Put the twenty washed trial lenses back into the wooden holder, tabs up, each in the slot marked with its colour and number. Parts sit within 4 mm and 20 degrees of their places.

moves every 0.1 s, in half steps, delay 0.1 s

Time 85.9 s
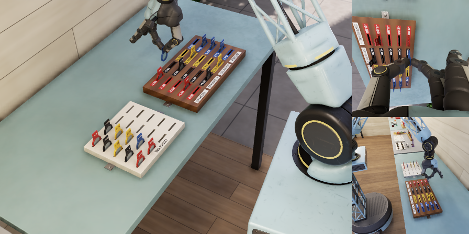C543 R482713567492600505416491553000t500487675i530603674m500509677r470598676e521569479

R553500588e513526551
R555500589e513530551
R553506588
R555514586
R551524583
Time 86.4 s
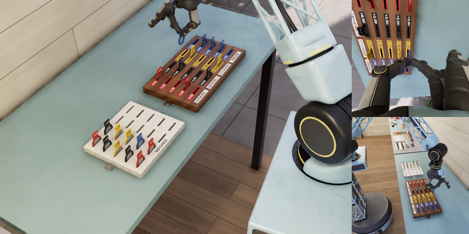C543 R497714591492600505416491553000t500487675i530603674m500509677r470598676e525577494

R546530577
R538534562
R530532546
R518526529
R510518516
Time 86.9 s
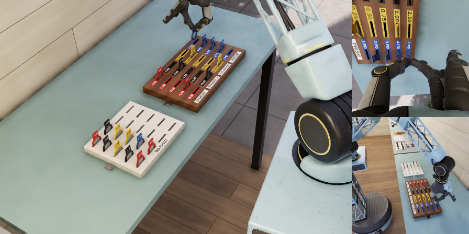C543 R508722608492600504416491553000t500487675i530603674m500509677r470598676e530589508

R505510507
R502504501
R498502499
R498502499
hold
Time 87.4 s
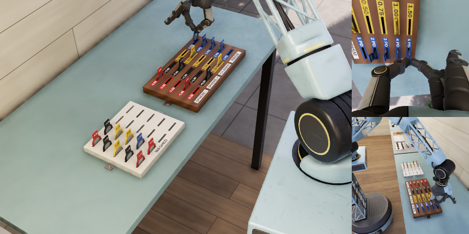C543 R509725609492600505416490553000t500487675i530603674m500509677r470598676e531591511

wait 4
R502502501
R502506501
R502512501
R500516500
R500518500
